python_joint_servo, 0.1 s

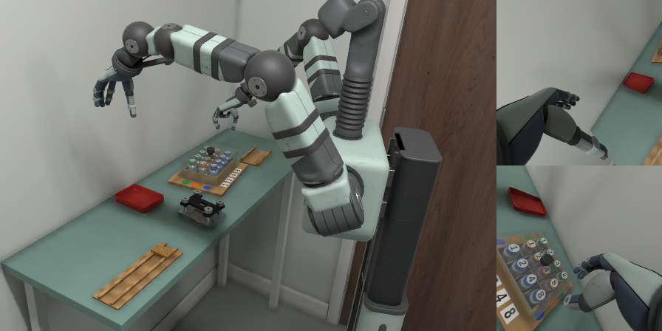R joints 162 34 -46 104 -24 -16 -46, 428 -514 173, 1 0 -100, 100 3 1, 41, tips 12 12 104, 20 66 105, 5 66 105, -9 34 55. L joints 153 4 28 69 13 -51 -24, 582 57 422, 0 0 -100, -86 50 0, 81, tips 13 10 103, 18 -89 104, 3 -89 105, -11 -90 102. Torso joints 749. Base. Camera 160 1061 825, 10 -89 -45, -99 -15 8
right.servo_j([2.829, 0.592, -0.807, 1.807, -0.414, -0.286, -0.809])
right.gripper.move(0.041)
right.move_thumb(0.012, 0.012, 0.104)
right.move_index(0.020, 0.066, 0.105)
right.move_middle(0.005, 0.066, 0.105)
right.move_ring(-0.009, 0.034, 0.055)
left.servo_j([2.675, 0.063, 0.485, 1.203, 0.223, -0.884, -0.417])
left.gripper.move(0.081)
left.move_thumb(0.013, 0.010, 0.103)
left.move_index(0.018, -0.089, 0.104)
left.move_middle(0.003, -0.089, 0.105)
left.move_ring(-0.011, -0.090, 0.102)
torso.move(0.749)
base.move(0.000, 0.000, 0.000)

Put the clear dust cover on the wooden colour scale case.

right.servo_j([2.803, 0.565, -0.958, 1.725, -0.596, -0.364, -0.763])
right.move_thumb(0.012, 0.013, 0.105)
right.move_index(0.020, 0.065, 0.105)
right.move_ring(-0.009, 0.034, 0.056)
left.servo_j([2.675, 0.064, 0.485, 1.206, 0.222, -0.881, -0.417])
torso.move(0.750)
